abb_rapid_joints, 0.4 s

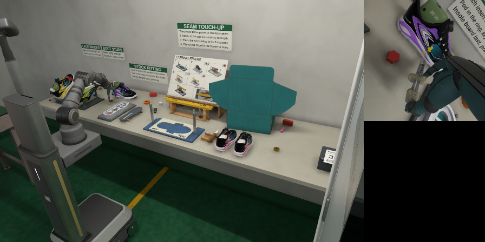R joints -15 50 15 67 -38 39 45, 617 223 67, -9 0 -100, 100 2 -9, 37, tips 13 4 104, 13 71 105, 6 36 60. Torso joints 502. Base. Camera -767 -1344 922, 73 49 -48, 52 -85 -7
MoveAbsJ [-14.8,49.8,15.5,67.2,-37.7,38.7,45.5], vmax, fine, tool0;
g_MoveTo 36.9;
Set_thumb [12.8,4.2,104.3];
Set_index [13.1,71.1,105.0];
Set_middle [5.5,36.3,59.5];
Set_torso [501.6];
Set_base [0.0,0.0,0.0];

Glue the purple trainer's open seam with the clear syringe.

MoveAbsJ [-15.1,49.3,15.5,67.5,-37.6,39.1,45.8], vmax, fine, tool0;
g_MoveTo 32.4;
Set_thumb [12.8,7.2,104.3];
Set_index [13.0,68.1,105.1];
Set_middle [5.5,36.3,59.4];
